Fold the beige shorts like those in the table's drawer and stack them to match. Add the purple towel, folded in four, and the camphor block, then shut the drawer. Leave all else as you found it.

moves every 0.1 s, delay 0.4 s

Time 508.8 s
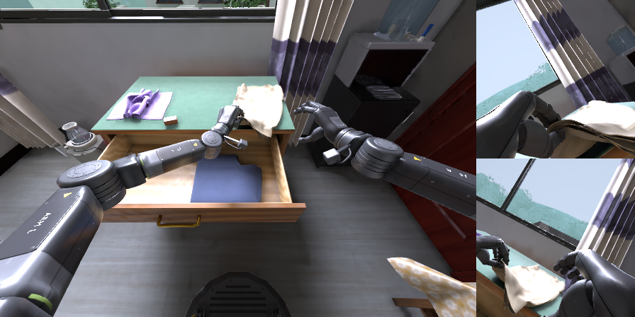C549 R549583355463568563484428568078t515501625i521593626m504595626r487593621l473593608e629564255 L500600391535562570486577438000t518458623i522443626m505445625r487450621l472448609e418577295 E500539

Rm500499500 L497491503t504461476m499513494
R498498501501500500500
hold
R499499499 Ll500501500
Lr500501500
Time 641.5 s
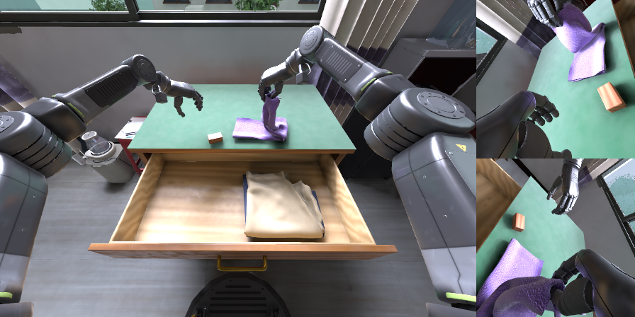C549 R527581391506597525404498529001t517544622i519561626m505558625r487552622l473555609e571542301 L451592389497598522417510445054t515488624i521418625m504418625r487418621l473416609e407549294 E500539

R483521499501500501500
R484521499
R486520499
R489517499501500501500
R492513499
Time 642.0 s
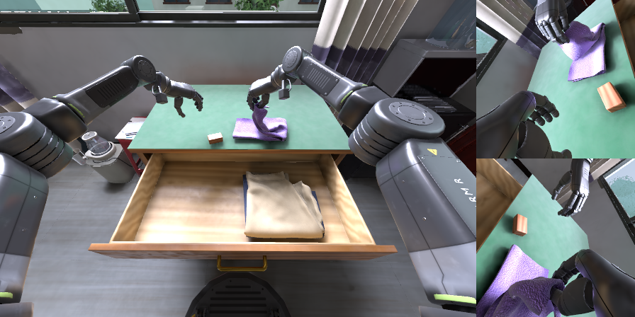C549 R518592392504596526404497529001t517544622i519561626m505558625r487552622l473555609e566548303 L451592389497598522417510445054t515488624i521418625m504418625r487418621l473416609e407549294 E500539

R495509498
R498504498
hold
hold
hold
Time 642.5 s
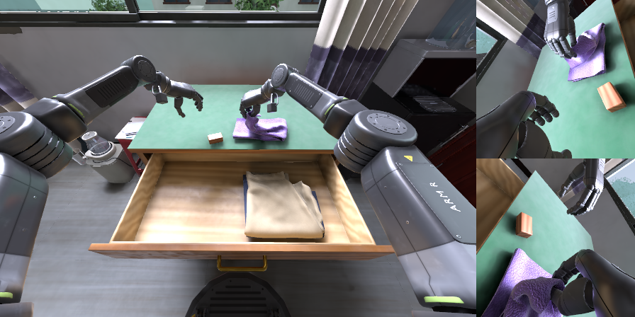C549 R511601392503596527404495528001t517544622i519561626m505558625r487552622l473555609e562553303 L451592389497598522417510446054t515488624i521418625m504418625r487418621l473416609e407549294 E500539

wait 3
R502498497
hold
hold
R500499498
hold
R497500498
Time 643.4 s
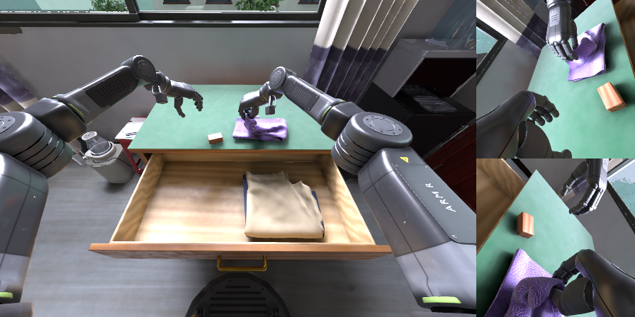C549 R510603392503596527404495528001t517544622i519561626m505558625r487552622l473555609e562554303 L451592389498598522417510445054t515488624i521418625m504418625r487418621l473416609e407549294 E500539

R492502498499500498500
R488504497499500497500
R486504497499500497500
R487505497499501497500
R488506497499501497500
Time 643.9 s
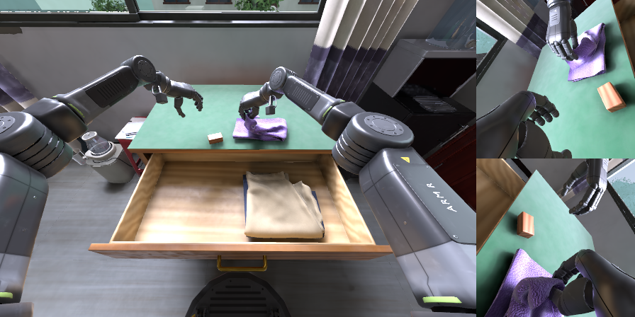C549 R510603392503596527404495528001t517544622i519561626m505558625r487552622l473555609e562554303 L451592389497598522417510445054t515488624i521418625m504418625r487418621l473416609e407549294 E500539

R489507497500500497500
R489507497500500498500
R491505497500500498500
R496502497
hold
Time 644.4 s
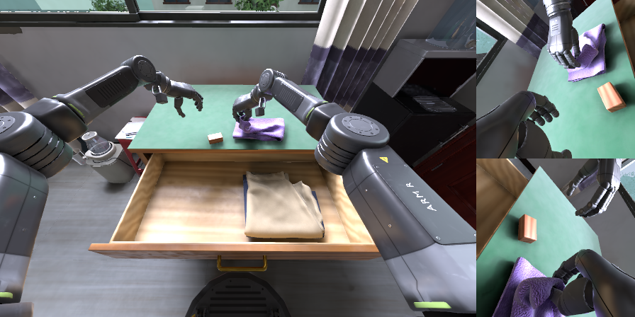C549 R504606392508597525404501529001t517544622i519561626m505558625r487552622l473555609e551555303 L451592389497598522417510446054t515488624i521418625m504418625r487418621l473416609e407549294 E500539

R502499497
hold
hold
hold
hold
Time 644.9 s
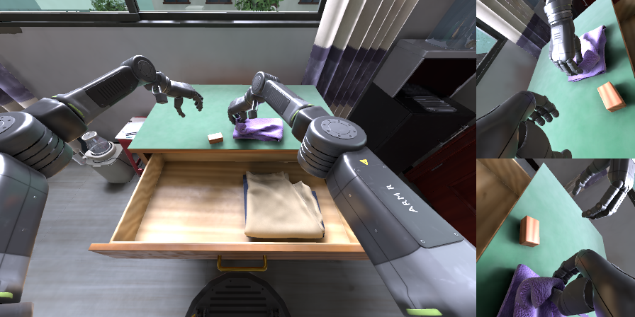C549 R500608392511596525404503529001t517543623i519561626m505558625r487552622l473555609e544556302 L451592389498598522417510445054t515488624i521418625m504418625r487418621l473416609e408549294 E500539

R501498496
hold
hold
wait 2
Rt504534480i500476490m499488494r500501500
Rt501518492i501485495m499494497r500504500l499503501
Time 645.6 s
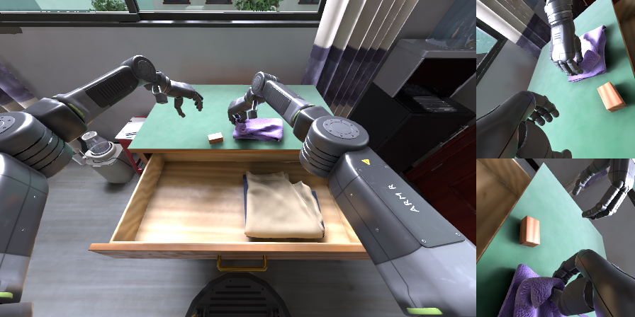C549 R500608392511596525404503529001t517543623i519561626m505558625r487552622l473555609e545556303 L451592389498598522417510446054t515488624i521418625m504418625r487418621l473416609e407549294 E500539

Rt498498500i499496499m499500499r500507500l500507500
Rt495491501i494501499m500501499r500507500l500507500
Rt497490501i497500499r500505500l500505500
Rt498492501m500501500
R501499497t499493500i499503500m500504500r500504500l500504500
R500499497t500497500i500503500m500503500l500503500
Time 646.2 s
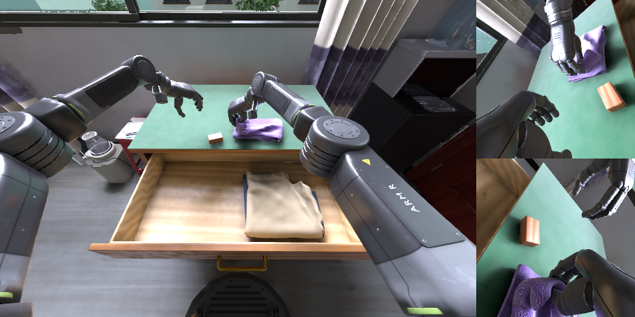C549 R500608392511596525404503529003t518541623i523560626m504559626r487556622l472558609e545556303 L451592389498598522417510446054t515488624i521418625m504418625r487418621l473416609e407549294 E500539

R499500497t500497500i501505500m500505500r500505500l500505500
R498500497
hold
hold
R501498497
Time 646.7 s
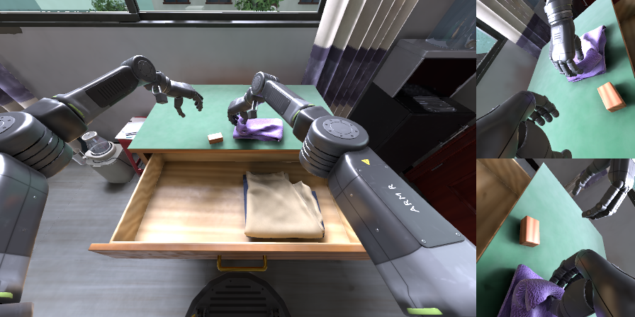C549 R500609392511596525404503529018t515529624i520562625m504562625r487563622l473565609e544556302 L451592389498598522417510445054t515488624i521418625m504418625r487418621l473416609e407549294 E500539

hold
hold
hold
Rt500497500i500503500m500503500r500503500l500503500
R500499496e485503498
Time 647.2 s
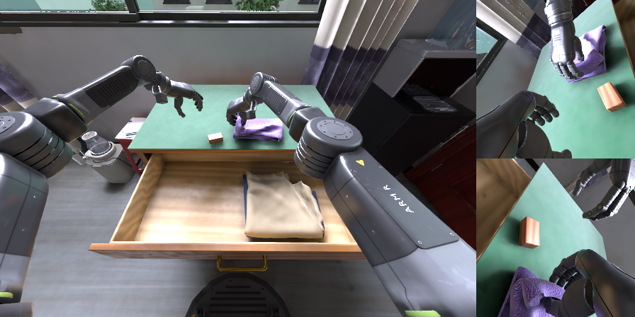C549 R499609392511596525404503529022t515528624i521566625m504566625r487566622l473568609e541556302 L451592389498598522417510445054t515488624i521418625m504418625r487418621l473416609e407549294 E500539

R499499496500500501500t500495500i500504500m500505500r500505500l500505500e481503496
Ri500503500e487504497
hold
R503498497500500500500
hold
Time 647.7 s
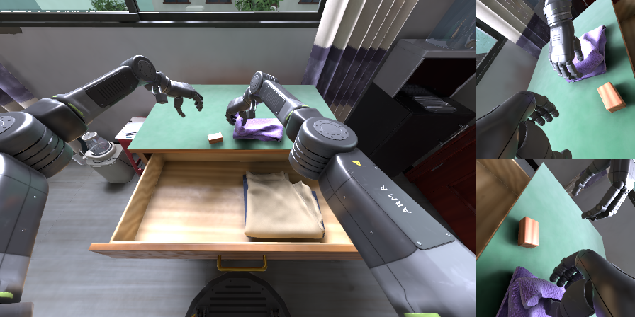C549 R498609392510596525404503529027t514526624i521568625m504568625r487569622l473571609e539556302 L451592389497598522417510446054t515488624i521418625m504418625r487418621l473416609e407549294 E500539

hold
R501499496
hold
hold
hold
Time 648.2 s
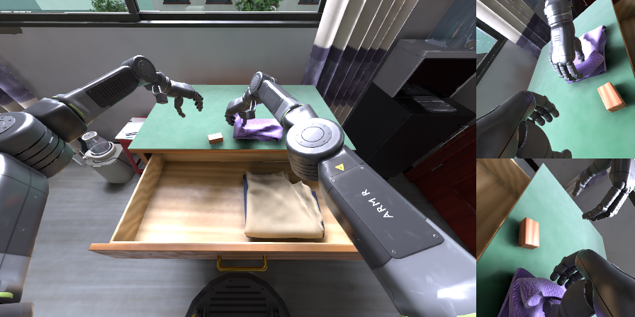C549 R498609392510596525404503529033t514523624i521571625m504571625r487572622l473573609e536556301 L451593389497598522417510446054t515488624i521418625m504418625r487418621l473416609e407549294 E500539

R502498497501501501500e523493506
R502497493501502503500e548483509
R504495489502502506500
R503495485502502508500
R499494485503503508500
R497495486503503508500
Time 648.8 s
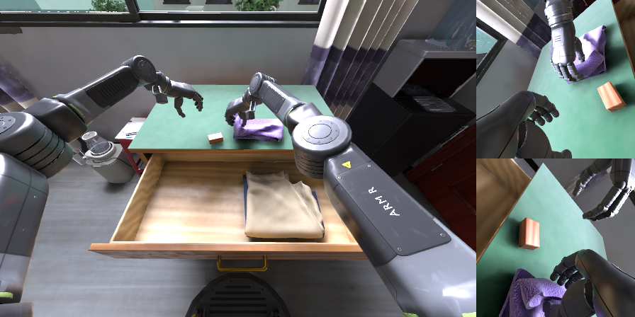C549 R498609392510596525404503529033t514523624i521571625m504571625r487572622l473573609e539555302 L451593389498598522417510445054t515488624i521418625m504418625r487418621l473416609e408549294 E500539

R496497489503503508500
R494497491503502509500
R490497493503502509500
R488497495503502509500
R486498496503502508500
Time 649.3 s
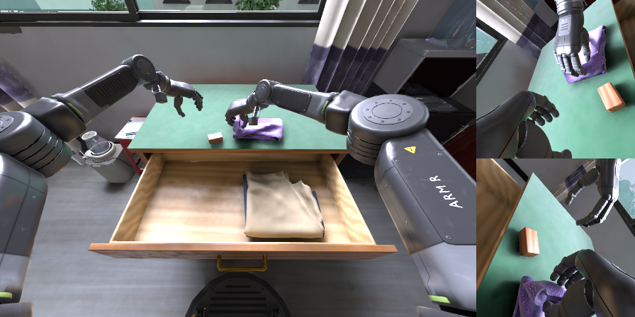C549 R498607386500596529407489534033t514523624i521571625m504571625r487572622l473573609e562546303 L451592389498598522417510445054t515488624i521418625m504418625r487418621l473416609e407549294 E500539

R486498497503502508500
R486499497503502507500
R487499497503502507500
R487499497503501506500
R488499498502501505500
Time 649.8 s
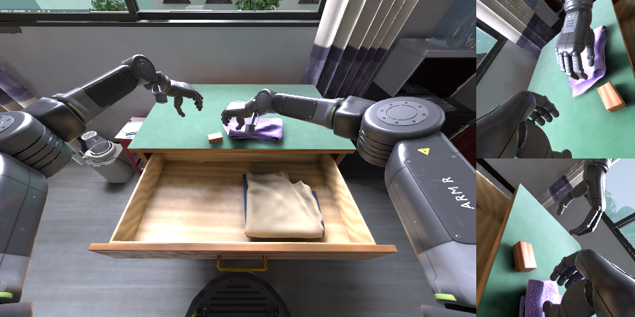C549 R492606384487593534411474536033t514523624i521571625m504571625r487572622l473573609e568547302 L451592389498598522417510446054t515488624i521418625m504418625r487418621l473416609e407549294 E500539

R490499499502501504500
R493500499501501503500
R497500499501501502500
R499499499
hold
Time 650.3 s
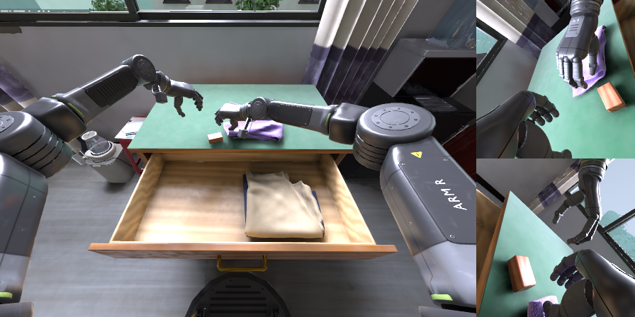C549 R485606384478590538415464537033t514523624i521571625m504571625r487572622l473573609e568549302 L451592389497598522417510446054t515488624i521418625m504418625r487418621l473416609e407549294 E500539

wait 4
R501499500
hold
hold
hold
R502487499500499499500t501498500i500501500m500501500r500501500l500501500
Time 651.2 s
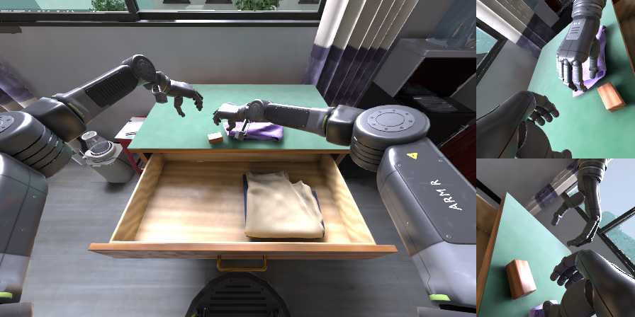C549 R483606384477589539416461538033t514523624i521571625m504571625r487572622l473573609e567550303 L451592389498598522417510446054t515488624i521418625m504418625r487418621l473416609e407549294 E500539

R504477501499498498500t501497500i500503500m500503500r500503500l500503500
R509470503499498497500t500491500i500508500m500508500r500508500l500508500
R514472503498498495500i500508500m500508500r500508500l500508500
R522476505498497494500l500506500e502487499
R528481505497497494500t500497500e503492500
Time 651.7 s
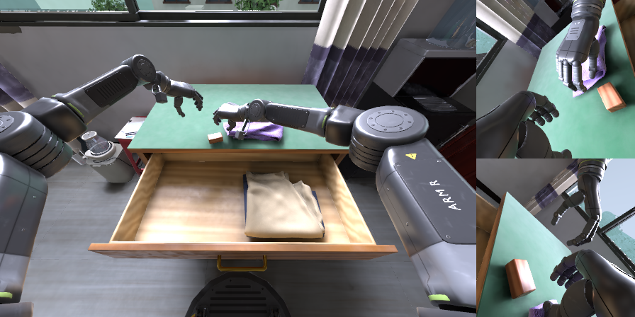C549 R483605384477589539416462538033t515523624i521571625m504571625r487572622l473574609e567550303 L451592389498598522417510446054t515488624i521418625m504418625r487418621l473416609e407549294 E500539

R534487506496497494500e505497499
R538488506496497493500
R543491506497497493500
R544492506497497493500t500498500i500503500m500502500r500503500l500502500
R542495505497498493500t500493500i500508500m500507500r500507500l500506500
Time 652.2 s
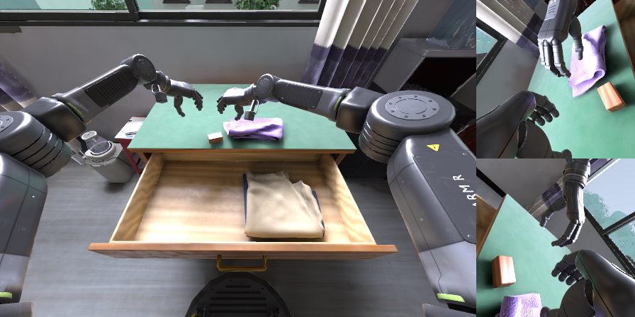C549 R492593387483592535411470535051t515514624i521580625m504580625r487580622l473583609e569543302 L451592389498598522417510445054t515488624i521418625m504418625r487418621l473416609e407549294 E500539

R540498504497498493500
R538501503497498494500
R538504502497498494500l500501500e497502500
R537507501498499494500
R536508501498499494500
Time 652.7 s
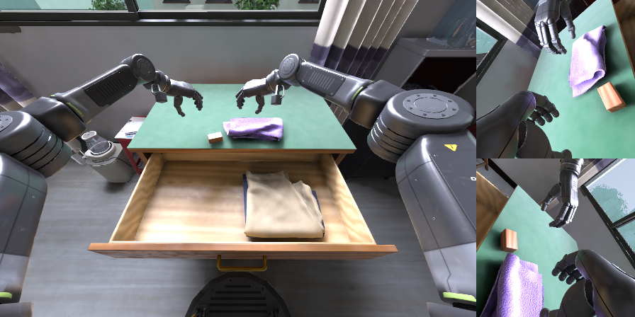C549 R512589390492595529407483532056t515511624i521583625m504582625r487583622l473586609e572543301 L451592389497598522417510445054t515488624i521418625m504418625r487418621l473416609e407548294 E500539

R533511500498499495500
R528511499498498496500
R521509499499499497500
R514506498499499497500
R508503498
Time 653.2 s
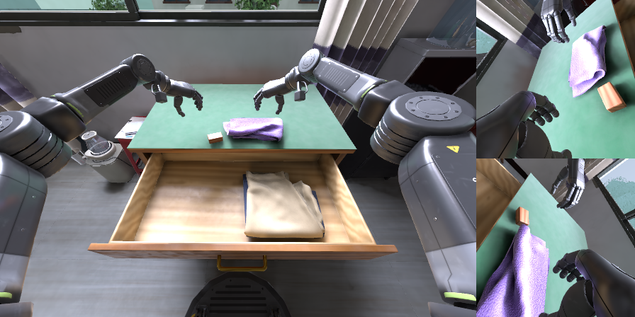C549 R531592392502597525405494530066t515506624i521587625m504587625r487587622l473589609e574544301 L451592389497598522417510445054t515488624i521418625m504418625r487418621l473416609e407548294 E500539

hold
hold
hold
hold
hold
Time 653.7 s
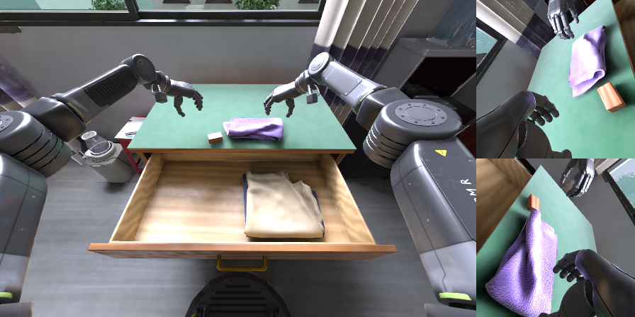C549 R541597392506597523404500528066t515506624i521587625m504587625r487587622l473589609e572547301 L451592389497598522417510446054t515488624i521418625m504418625r487418621l473416609e407548294 E500539

R499498497
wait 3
R503507499501501502500
R506514500503502503500
R508520500503502504500
R507518501503502504500
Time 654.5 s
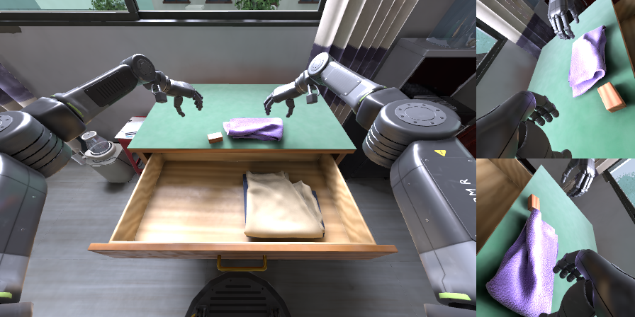C549 R541597392506597523404500528066t515506624i521587625m504587625r487587622l473589609e572547301 L451592389497598522417510445054t515488624i521418625m504418625r487418621l473416609e407548294 E500539

R506519501503502504500
R506517501503502504500
R504511500
R502504499501501501500
R499498498501500500500
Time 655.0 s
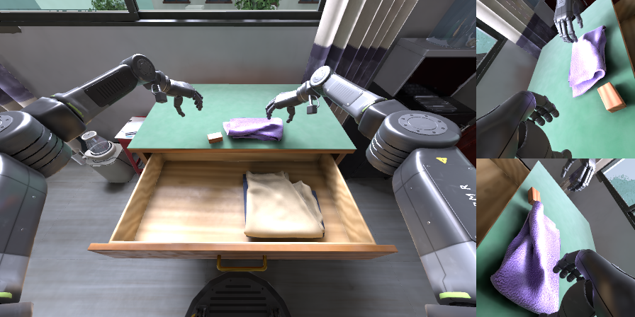C549 R543605394502597526405494531066t515506624i521587625m504587625r487587622l473589609e576552301 L451592389497598522417510445054t515488624i521418625m504418625r487418621l473416609e407548294 E500539

R500498497
hold
hold
R500499498
R500500498
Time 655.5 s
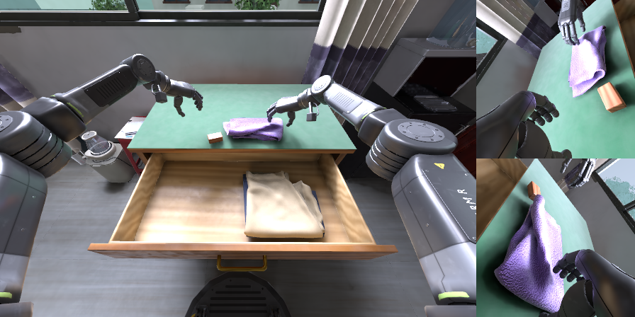C549 R544609394499596528406490532066t515506624i521587625m504587625r487587622l473589609e579556300 L451592389497598522417510446054t515488624i521418625m504418625r487418621l473416609e407548294 E500539

R500501498
R500502498
R500502498
R500503498
R500503498
R499503498
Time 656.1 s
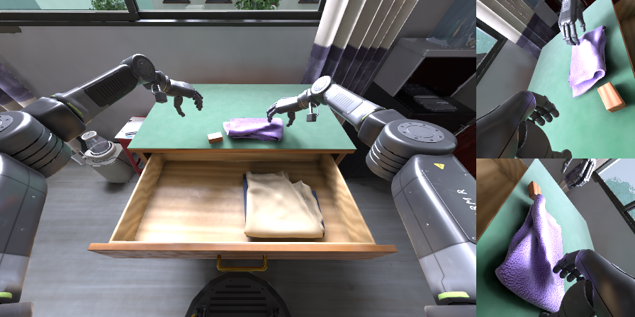C549 R545609394499596528406490532066t515506624i521587625m504587625r487587622l473589609e579556300 L451592389497598522417510445054t515488624i521418625m504418625r487418621l473416609e407548294 E500539

R499503498
R499503498
R500502498
R500502498
hold
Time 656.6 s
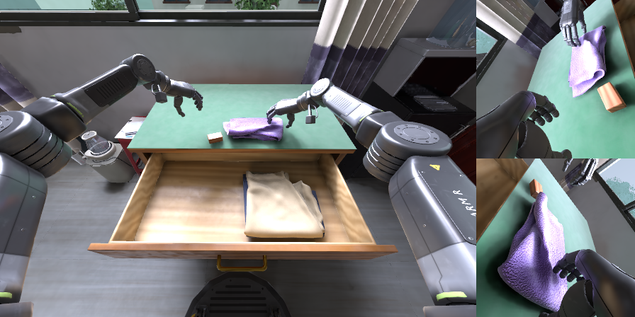C549 R544612395499596529406490532066t515506624i521587625m504587625r487587622l473589609e578557300 L451592389497598522417510446054t515488624i521418625m504418625r487418621l473416609e407548294 E500539

R500501498i499500501
hold
hold
R500499498
hold
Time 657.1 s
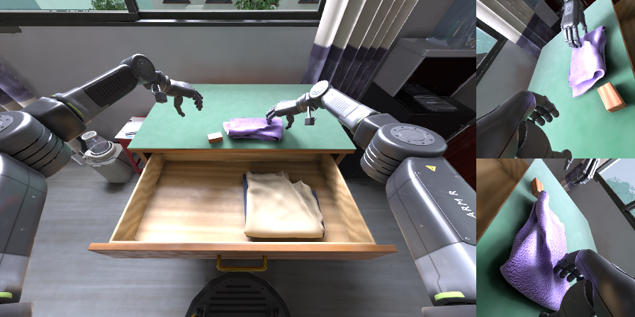C549 R544613395499596529406490532066t515506624i521587625m504587625r487587622l473589609e577558300 L451592389497598522417510446054t515488624i521418625m504418625r487418621l473416609e407549294 E500539

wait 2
Ri501500499
hold
Ri501501499
R502499498
R504499498
R505499498i500500501
R505499498
R505499498i500497501
R506500498
R505500498i500496500
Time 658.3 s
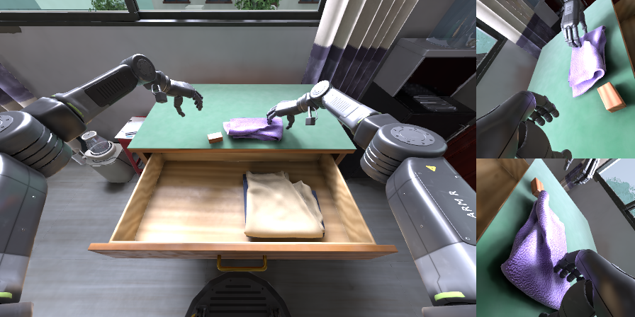C549 R545613395499596529406490532067t515506624i521589625m504587625r487587622l473589609e577558300 L451592389497598522417510446054t515488624i521418625m504418625r487418621l473416609e407549294 E500539

R505500497
R503499497i500496500
hold
Ri500496500
hold
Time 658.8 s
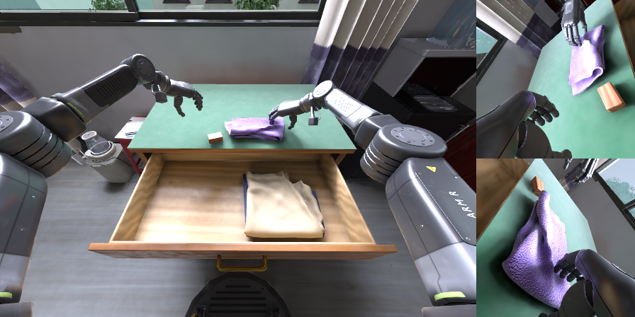C549 R548613395499596529406490532067t515506624i521589625m504587625r487587622l473589609e578559300 L451592389497598522417510446054t515488624i521418625m504418625r487418621l473416609e407549294 E500539

hold
R501496498500500501500t500502500i500498500r500496500l500496500
R501492498500499502500t501509500i500495500m500498500r500494500l500494500
R501489497500499502500t500502500i500497500r500499500l500501500
R500489496501499503500t500507500i500495500m500497500r500496500l500498499
R503493492501498505500t501521497i499488499m500492499r500496500l500496499
R506497490501498507500t500504500i500495500m500496500l500499499
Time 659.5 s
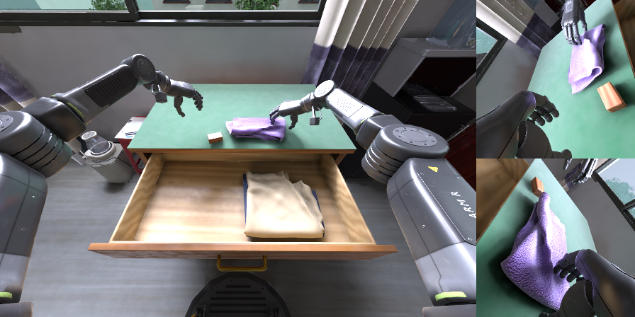C549 R548612395498596528406489532065t515507624i521587625m504587625r487585622l473586610e578559300 L451592389497598522417510446054t515488624i521418625m504418625r487418621l473416609e407549294 E500539

R506500489501498507500m500495500l499503498
R505502491502499506500l499500499
R503504494501499504500
R501505497
R499505498
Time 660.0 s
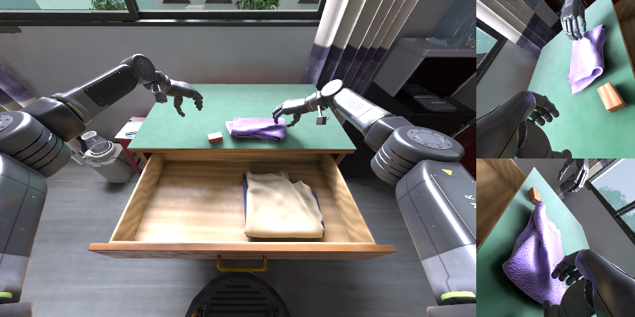C549 R550610393490595529406481529042t515522624i521577625m504580625r487579622l473583610e583559298 L451592389497598522417510446054t515488624i521418625m504418625r487418621l473416609e407548294 E500539

R499505498
hold
hold
hold
hold
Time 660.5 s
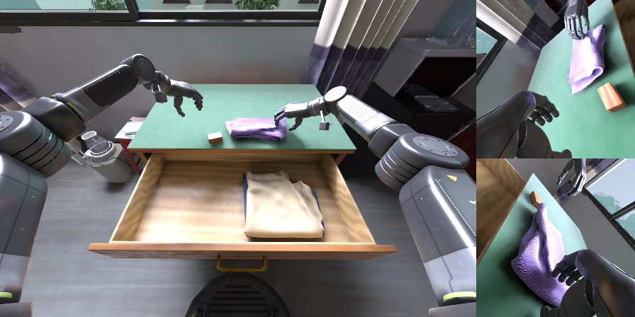C549 R550612391485594530407477527048t515515624i521578625m504578625r487579622l472581609e586561297 L451592389497598522417510445054t515488624i521418625m504418625r487418621l473416609e407548294 E500539

Ri500499500
R500500498
R500501498
R500502498
R500502498
R500503498
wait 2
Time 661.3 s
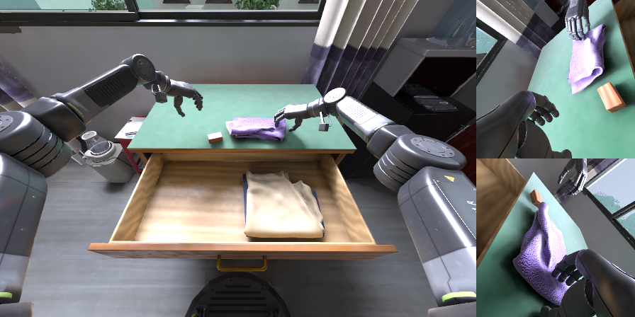C549 R550613391485594530407477528048t515515624i521579625m504578625r487579622l472581609e586562297 L451592389497598522417510446054t515488624i521418625m504418625r487418621l473416609e407549294 E500539

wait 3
Rt501499500
hold
hold
R500503497500500498500i500498501
R500503497499501497500t500501500i500497500m500498500r500498500l500498500
R500502497t501505500m500499500r500494500l500494500
R499502498500500500500t502513499i500493499m500497500l500494500
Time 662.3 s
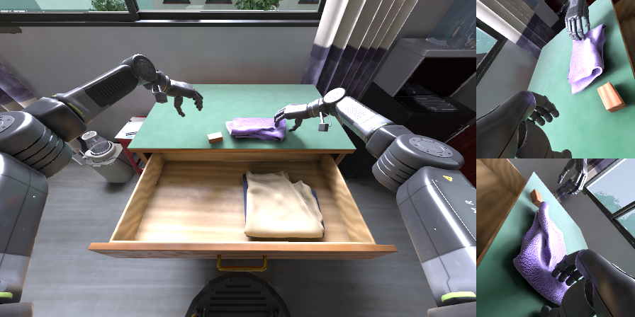C549 R551614391486594530407477528048t515516624i521579625m504578625r487579622l472581609e586562297 L451592389497598522417510446054t515488624i521418625m504418625r487418621l473416609e407549294 E500539

R499501498501500501500t503524495i500487498m500494499
R499501498501500502500t503526493i500484497m501492498r500497500l500497500
R500501498501500502500t502521493i500484497m501491498r500495500l500495500
R500501498501500503500t501511497i500488498m500493499r500494500l500494500
R499501498500500503500t500503500m500495500r500494500l500494500
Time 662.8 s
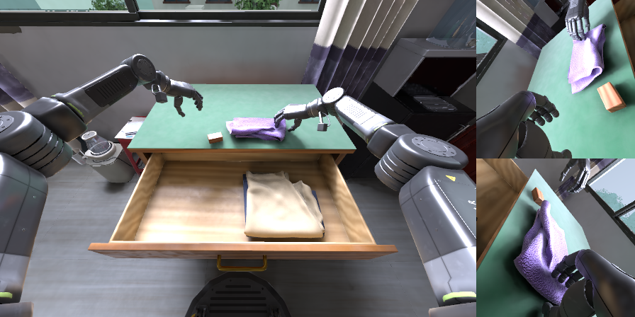C549 R550614391488595530406479528038t515524624i521576625m504576625r487574622l472576609e586562297 L451592389497598522417510446054t515488624i521418625m504418625r487418621l473416609e407549294 E500539

R499501499500500503500t500500501m500496501r500494500l500494500
R499501499501500503500t500499501i500494499r500495500l500495500
R499501498501500503500t500501500i500494499m500497500r500496500l500496500
R499501498501500504500t500502500r500497500l500497500
R499501499501500504500t500504499i499493499m500497500r500497500
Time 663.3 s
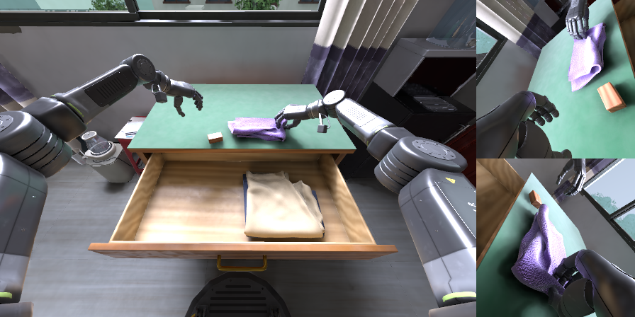C549 R549614391483594531408474528007t516543619i521565624m504566623r487567622l472569609e587563296 L451592389497598522417510445054t515488624i521418625m504418625r487418621l473416609e407549294 E500539

R499502499502500504500t501511496i499490497m500496499l500498500
R499501498502500504500t502516493i499488496m500495498
R498501498501500503500t503521490i500485495m500493498r500498500l500498500
R498500499t503520491
Rt503518492
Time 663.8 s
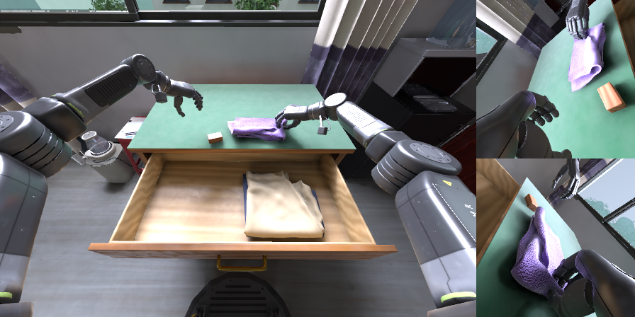C549 R548614392477592533409468527006t516541621i521562624m504562624r487561622l472563609e587565296 L451592389497598522417510446054t515488624i521418625m504418625r487418621l473416609e407549294 E500539

R498500498t503516493i499486495r500498499l500498500
Rt502512495i499488496m500495498r500497499l500498500
Rt504523489i498482494m500491497l500498500
Rt505530483i498478491m501489496r500498500
Rt505531482i499477491
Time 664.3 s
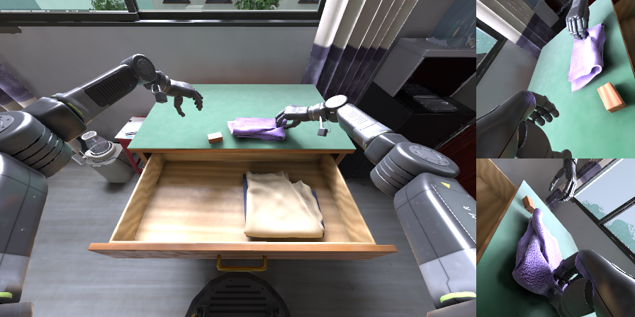C549 R548614392474590534411464527003t515543620i522561625m504561624r487559622l472561609e587567296 L451592389497598522417510446054t515488624i521418625m504418625r487418621l473416609e407549294 E500539

Rt506531481i501476490m501488495r500498500l500499500
Ri501475490l500498500
Rt505531481r500497500
Rm500487495
Rt505532481i499475489l500499500
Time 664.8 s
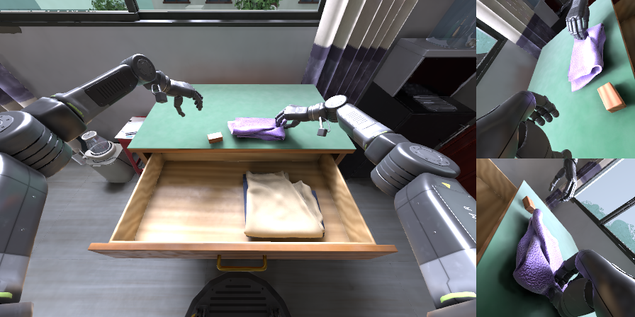C549 R548614392474590534411464527001t516544621i522561625m505560625r487557622l472559609e587567296 L451592389497598522417510446054t515488624i521418625m504418625r487418621l473416609e407549294 E500539

Rt505532480i499474489m500487494l500499500
Rt505533480m501487494r501498499
Rl500499500
R500500499
R499496499i501473488m500486494l500499500
R499491498499500499500
R499484498499500498500r500498500
R498479497499500497500r500497500
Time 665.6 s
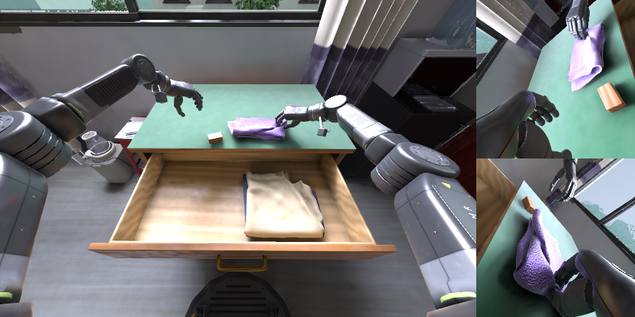C549 R548614392474590534411464527001t515545621i518561626m505559625r488555622l473556609e587567296 L451592389497598522417510445054t515488624i521418625m504418625r487418621l473416609e407549294 E500539

R497477497499500496500t505534479l500499500
R496477497499500495500
R496478498499500494500
R495478498498500494500
R495480498498500495500
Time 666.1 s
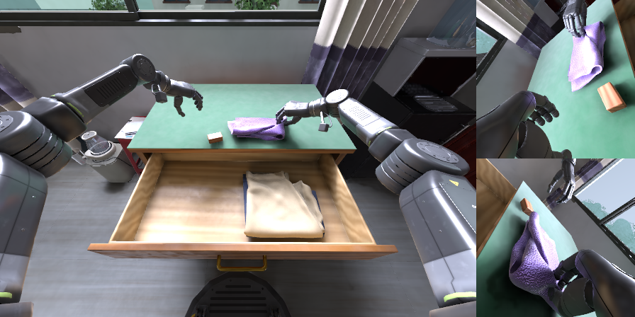C549 R547609391476591533410467527000t516544621i523560626m503559626r488554622l473555609e588563295 L451592389497598522417510445054t515488624i521418625m504418625r487418621l473416609e407548294 E500539

R496483498499500495500
R497487499499500496500m501485493
R497489499
hold
hold
